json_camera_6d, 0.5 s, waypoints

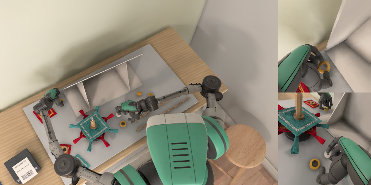R -80 136 1522, -24 66 71, -83 -52 20, 27, tips 16 18 107, 16 75 108, 6 44 74, -10 40 66, -21 39 60. L -430 38 1583, 30 33 90, 34 84 -42, 15, tips 17 -25 107, 17 -67 108, 6 -44 66, -9 -40 58, -21 -39 53. Base. Camera 2261, 8 -47 -88
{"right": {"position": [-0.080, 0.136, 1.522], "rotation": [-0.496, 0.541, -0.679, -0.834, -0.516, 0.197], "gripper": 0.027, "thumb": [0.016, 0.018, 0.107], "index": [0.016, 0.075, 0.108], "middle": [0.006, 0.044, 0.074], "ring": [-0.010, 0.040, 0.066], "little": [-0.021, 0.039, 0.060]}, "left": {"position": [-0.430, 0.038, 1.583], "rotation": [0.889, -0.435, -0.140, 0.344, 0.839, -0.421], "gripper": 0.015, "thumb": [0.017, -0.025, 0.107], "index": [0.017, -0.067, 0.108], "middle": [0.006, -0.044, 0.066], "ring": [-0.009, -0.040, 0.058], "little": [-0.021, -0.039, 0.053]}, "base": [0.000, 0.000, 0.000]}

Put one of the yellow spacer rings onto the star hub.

{"right": {"position": [-0.079, 0.136, 1.521], "rotation": [-0.498, 0.545, -0.675, -0.834, -0.513, 0.201], "gripper": 0.027, "thumb": [0.016, 0.018, 0.107], "index": [0.016, 0.075, 0.108], "middle": [0.006, 0.044, 0.074], "ring": [-0.010, 0.040, 0.065], "little": [-0.021, 0.039, 0.060]}, "left": {"position": [-0.388, 0.063, 1.480], "rotation": [0.933, -0.291, -0.210, 0.167, 0.871, -0.463], "gripper": 0.000, "thumb": [0.017, -0.032, 0.104], "index": [0.018, -0.059, 0.105], "middle": [0.006, -0.045, 0.063], "ring": [-0.010, -0.042, 0.056], "little": [-0.021, -0.041, 0.051]}, "base": [0.000, 0.000, 0.000]}
